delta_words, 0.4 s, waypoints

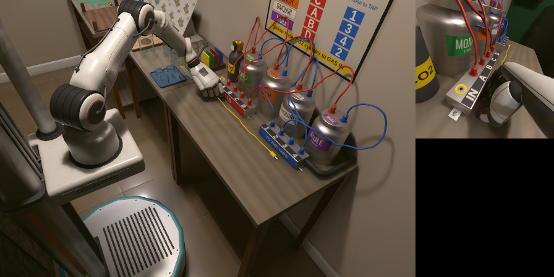R 64 866 1157, 28 94 20, 59 -1 -80, 13, tips 24 42 154, 24 91 157, 9 62 105, -14 57 94, -30 56 85. Base. Camera 866, 2 72 69, 100 -2 0

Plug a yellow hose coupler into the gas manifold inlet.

R left 20 up 2 near 15 ccw 25 close 1t500500500i500500499m500500500r500500500l500500499 B500500500
